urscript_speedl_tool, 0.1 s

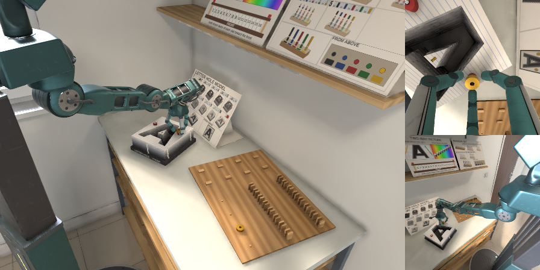R -109 762 1200, 0 100 0, 98 0 -17, 40, tips 0 -28 152, 24 14 152, -25 14 152. Base. Camera 1713, 0 55 83, 100 -1 0

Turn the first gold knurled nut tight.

speedl(in_tool([0.000, 0.000, 0.000, 0.00, 0.00, 0.00]), a=5)
rq_move(197)
set_thumb([0.000, 0.020, 0.000])
set_index([-0.018, -0.010, 0.000])
set_middle([0.016, -0.011, -0.001])
set_base([0.000, 0.000, 0.00])
